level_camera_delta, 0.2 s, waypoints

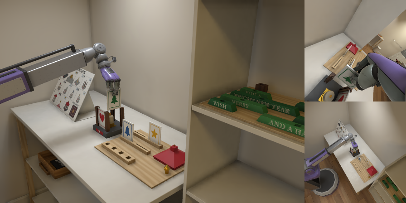R -189 465 1365, -1 100 0, 67 1 -74, 0, tips 15 40 122, 24 54 121, 4 53 122, -8 29 64, -17 31 57. Base. Camera 1494, 0 35 94, 100 -1 0

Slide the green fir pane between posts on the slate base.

R500504500t503519492i499494498m501491496r500500499l501499501 B500500500
